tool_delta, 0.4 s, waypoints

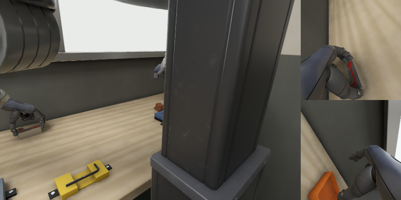R 82 210 1035, 31 76 57, -68 -23 69, 86, tips 15 -5 125, 23 94 128, 6 98 125, -10 40 66, -22 39 59. L -496 345 618, 1 100 0, -66 1 -75, 75, tips 15 -2 124, 23 -92 125, 6 -92 125, -10 -40 66, -21 -39 59. Base. Camera 377, 1 32 95, 100 -2 0

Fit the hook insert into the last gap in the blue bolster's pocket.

R500500500500500500501t500500500i500504498m500500500r500500500l500500499 L500500500500500500481t502457493i499520499m500520497r500500498l501500497 B500500500
